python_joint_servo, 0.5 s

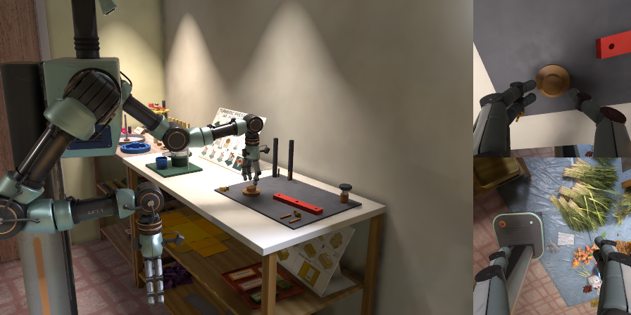R joints -45 6 140 1 -95 93, 185 -261 825, 0 -6 -100, 1 -100 6, 126, tips 0 -75 146, 12 74 147, -12 74 147. L joints 43 8 59 6 -101 96, 623 305 893, 0 0 -100, 18 -98 0, 50, tips 0 34 145, 12 -33 147, -12 -33 147. Torso joints 759. Base. Camera 151 -1210 1426, 25 93 -27, 97 -26 1
right.servo_j([-0.781, 0.099, 2.443, 0.010, -1.659, 1.632])
right.gripper.move(0.126)
right.move_thumb(0.000, -0.075, 0.146)
right.move_index(0.012, 0.074, 0.147)
right.move_middle(-0.012, 0.074, 0.147)
left.servo_j([0.744, 0.131, 1.022, 0.097, -1.770, 1.680])
left.gripper.move(0.050)
left.move_thumb(0.000, 0.034, 0.145)
left.move_index(0.012, -0.033, 0.147)
left.move_middle(-0.012, -0.033, 0.147)
torso.move(0.759)
base.move(0.000, 0.000, 0.000)

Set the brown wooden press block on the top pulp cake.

left.servo_j([0.736, 0.127, 0.944, 0.094, -1.684, 1.674])
left.move_thumb(0.000, 0.035, 0.146)
left.move_middle(-0.012, -0.034, 0.147)
